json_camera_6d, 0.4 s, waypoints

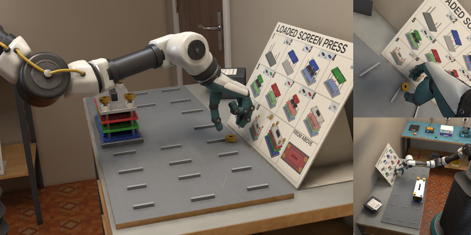R 128 13 1215, 7 94 32, 92 -19 35, 41, tips 15 19 124, 23 75 125, 6 75 125, -10 40 66, -21 39 60. Base. Camera 1327, -7 -95 -32
{"arm": {"position": [0.128, 0.013, 1.215], "rotation": [-0.395, -0.271, 0.878, 0.916, -0.187, 0.354], "gripper": 0.041, "thumb": [0.015, 0.019, 0.124], "index": [0.023, 0.075, 0.125], "middle": [0.006, 0.075, 0.125], "ring": [-0.010, 0.040, 0.066], "little": [-0.021, 0.039, 0.060]}, "base": [0.000, 0.000, 0.000]}

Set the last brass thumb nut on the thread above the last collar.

{"arm": {"position": [0.129, 0.045, 1.226], "rotation": [-0.394, -0.272, 0.878, 0.916, -0.187, 0.354], "gripper": 0.041, "thumb": [0.015, 0.019, 0.124], "index": [0.023, 0.075, 0.125], "middle": [0.006, 0.075, 0.125], "ring": [-0.010, 0.040, 0.065], "little": [-0.021, 0.039, 0.060]}, "base": [0.000, 0.000, 0.000]}
